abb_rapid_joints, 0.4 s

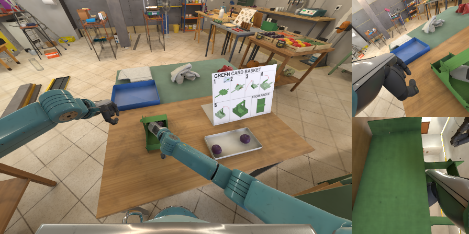R joints 34 -2 -59 76 -27 -38 8, 549 96 851, 73 -12 -68, 42 86 29, 38, tips 14 18 124, 21 71 125, 4 70 126. L joints 47 63 -45 125 46 -72 71, 483 259 994, 6 -27 -96, -98 -21 0, 7, tips 17 -31 107, 18 -63 108, 6 -44 75. Torso joints 335. Base. Head 0 48. Camera 137 0 1389, 67 0 -74, 0 -100 0
T_ROB_R: MoveAbsJ [34.0,-1.9,-59.2,76.0,-26.9,-38.4,8.4], vmax, fine, tool0;
T_ROB_R: g_MoveTo 37.7;
T_ROB_R: Set_thumb [14.4,17.9,124.4];
T_ROB_R: Set_index [20.9,70.9,125.4];
T_ROB_R: Set_middle [3.5,70.3,125.6];
T_ROB_L: MoveAbsJ [47.1,63.5,-44.7,124.8,45.6,-71.8,70.8], vmax, fine, tool0;
T_ROB_L: g_MoveTo 6.8;
T_ROB_L: Set_thumb [17.4,-31.2,106.7];
T_ROB_L: Set_index [17.9,-62.6,107.9];
T_ROB_L: Set_middle [6.2,-43.5,74.6];
Set_torso [335.3];
Set_base [0.0,0.0,0.0];
Set_head [0.1,48.1];

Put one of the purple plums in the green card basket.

T_ROB_R: MoveAbsJ [34.0,-1.8,-59.2,76.1,-26.7,-38.4,8.4], vmax, fine, tool0;
T_ROB_R: g_MoveTo 45.5;
T_ROB_R: Set_thumb [15.2,13.3,124.4];
T_ROB_R: Set_index [20.9,76.7,125.4];
T_ROB_R: Set_middle [3.5,76.0,125.7];
T_ROB_L: MoveAbsJ [47.2,63.5,-44.7,124.9,45.7,-71.8,70.8], vmax, fine, tool0;
T_ROB_L: g_MoveTo 6.3;
T_ROB_L: Set_thumb [17.3,-31.2,106.7];
T_ROB_L: Set_index [17.4,-62.2,107.7];
T_ROB_L: Set_middle [5.3,-43.7,74.2];
Set_head [0.1,48.0];
